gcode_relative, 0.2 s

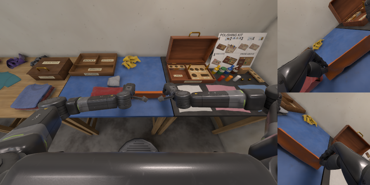R 452 -188 79, 28 2 -96, 95 9 28, 0, tips 15 39 125, 22 52 126, 5 51 126, -13 47 121, -28 49 109. L 450 42 78, 28 -3 -96, -96 8 -28, 0, tips 15 -39 125, 23 -51 126, 3 -51 125, -13 -47 122, -28 -49 109. Base. Head 0 54. Camera 67 -1 625, 58 0 -82, 0 -100 0

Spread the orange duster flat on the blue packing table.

T1 G91 G1 X-12.3 Y-0.7 Z-12.2 A0.1 B-1.8 C0.0 S0.5
T2 G91 G1 X-11.9 Y-0.1 Z-12.1 A-0.1 B-1.8 C0.0 S0.0
